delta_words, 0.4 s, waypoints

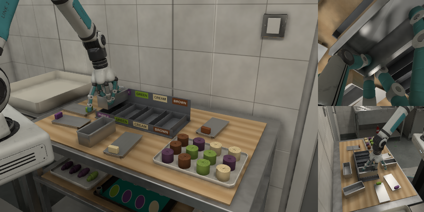R -213 400 1019, 15 99 2, 80 -11 -59, 0, tips 0 -12 144, 89 -29 145, 5 0 148, -6 0 149, -89 -29 145. Base. Camera 492, -1 39 92, 100 2 0

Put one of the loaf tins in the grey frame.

R right 3 down 27 away 5 tipaway 1 open 23t501519487i500500500m482481481r520476477l500500500 B500500500
